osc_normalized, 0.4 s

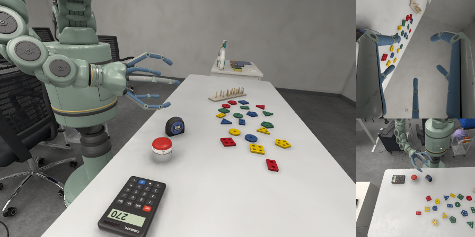R 460 -142 204, 70 69 -21, 53 -30 79, 123, tips 0 -68 192, 64 -21 191, 39 54 191, -40 54 191, -64 -21 192. Camera 638 -682 365, -21 87 -45, 97 25 4

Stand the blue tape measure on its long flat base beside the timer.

[-0.004, 0.001, 0.014, 0.000, 0.000, 0.000, -0.64, 0.000, -0.056, 0.000, 0.058, -0.019, 0.000, 0.030, 0.047, 0.000, -0.031, 0.048, 0.000, -0.055, -0.018, 0.000]
